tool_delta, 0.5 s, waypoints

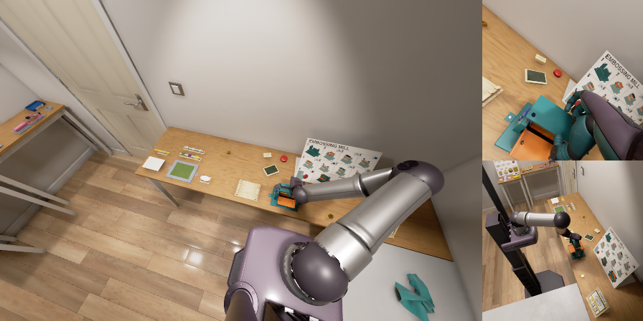R 281 877 383, 1 100 0, 28 0 96, 30, tips 17 16 109, 17 77 108, 6 45 64, -10 42 57, -22 41 52. Base. Camera 1823, 0 83 55, 100 0 0

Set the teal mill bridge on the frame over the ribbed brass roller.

R501499507501501500485t500517495i502483494m500500500r500500500l501500500 B500500500
